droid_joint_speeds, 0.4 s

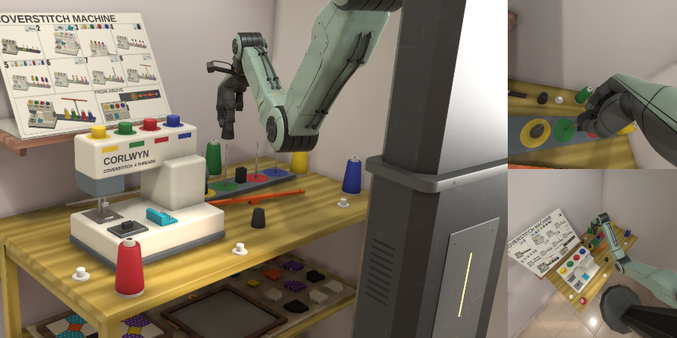R joints 18 32 88 -3 -84 4, 734 -203 212, -1 1 -100, 92 -39 -2, 21, tips 19 34 149, 31 72 150, 8 76 150, -13 52 67. Torso joints 675. Base. Camera -598 759 615, 74 -60 -31, -61 -79 6

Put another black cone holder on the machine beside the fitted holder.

[0.00, -0.02, -0.03, 0.00, 0.05, 0.01, 0.95, 0.000, 0.000, 0.000, 0.000, 0.000, 0.000, 0.000, 0.000, 0.000, 0.000, 0.000, 0.000, 0.000, 0.000, 0.000, 0.000]
